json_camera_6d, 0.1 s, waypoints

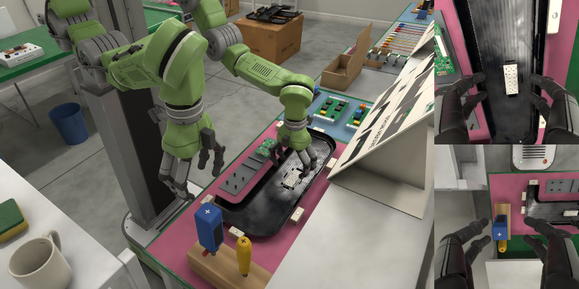R -41 67 581, 7 77 64, 60 -54 59, 60, tips 18 -38 147, 18 38 147, -18 38 147, -18 -38 147. L 227 65 918, 10 79 61, 71 37 -60, 73, tips 18 45 144, 18 -44 144, -18 -44 144, -18 45 145. Base. Camera 1477, -7 -77 -64
{"right": {"position": [-0.041, 0.067, 0.581], "rotation": [-0.796, -0.347, 0.496, 0.602, -0.541, 0.587], "gripper": 0.060, "thumb": [0.018, -0.038, 0.147], "index": [0.018, 0.038, 0.147], "middle": [-0.018, 0.038, 0.147], "ring": [-0.018, -0.038, 0.147]}, "left": {"position": [0.227, 0.065, 0.918], "rotation": [0.697, -0.492, 0.522, 0.710, 0.373, -0.597], "gripper": 0.073, "thumb": [0.018, 0.045, 0.144], "index": [0.018, -0.044, 0.144], "middle": [-0.018, -0.044, 0.144], "ring": [-0.018, 0.045, 0.145]}, "base": [0.000, 0.000, 0.000]}

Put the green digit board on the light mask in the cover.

{"right": {"position": [-0.041, 0.065, 0.581], "rotation": [-0.791, -0.350, 0.502, 0.609, -0.537, 0.584], "gripper": 0.060, "thumb": [0.018, -0.039, 0.146], "index": [0.018, 0.038, 0.147], "middle": [-0.018, 0.038, 0.147], "ring": [-0.018, -0.038, 0.147]}, "left": {"position": [0.216, 0.045, 0.927], "rotation": [0.858, -0.368, 0.358, 0.506, 0.494, -0.707], "gripper": 0.097, "thumb": [0.018, 0.057, 0.147], "index": [0.018, -0.056, 0.146], "middle": [-0.018, -0.057, 0.146], "ring": [-0.018, 0.057, 0.146]}, "base": [0.000, 0.000, 0.000]}
